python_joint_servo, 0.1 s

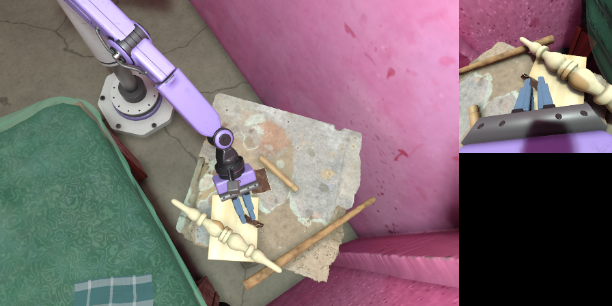R joints -24 -38 107 21 -85 22 -78, 502 592 739, 67 45 -59, 56 -83 0, 14. Camera 591 559 1639, -25 -4 -97, -21 98 1
arm.servo_j([-0.414, -0.667, 1.861, 0.372, -1.486, 0.389, -1.353])
arm.gripper.move(0.014)

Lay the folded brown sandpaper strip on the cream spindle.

arm.servo_j([-0.411, -0.708, 1.833, 0.422, -1.426, 0.494, -1.315])
arm.gripper.move(0.013)
